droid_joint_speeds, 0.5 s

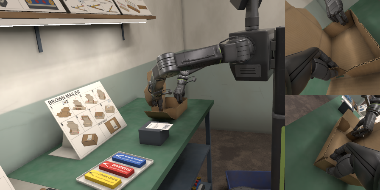R joints 73 39 -95 87 99 -51 -48, 503 -103 44, 0 -12 -99, 2 99 -12, 8, tips 11 27 105, 19 46 103, 5 49 103, -8 36 45, -18 34 44. L joints 85 40 -115 89 97 -26 -17, 545 115 51, 0 0 -100, -51 86 0, 0, tips 11 -32 105, 20 -42 105, 5 -45 105, -9 -36 47, -18 -35 43. Torso joints 739. Base. Camera -210 1387 517, 55 -80 -24, -83 -54 -9

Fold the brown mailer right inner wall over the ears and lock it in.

[-0.21, 0.12, 0.23, -0.03, 0.31, 0.08, -0.39, 1.00, -0.001, 0.004, -0.001, 0.001, 0.003, 0.004, 0.001, 0.001, 0.004, 0.000, 0.000, 0.000, -0.001, 0.002, 0.000, 0.00, 0.01, 0.00, 0.01, -0.01, 0.01, 0.01, 1.00, -0.004, 0.003, 0.002, 0.000, 0.000, 0.000, 0.000, 0.000, 0.000, 0.000, 0.000, 0.003, 0.000, 0.000, 0.000, 0.001, 0.000, 0.000, 0.000]
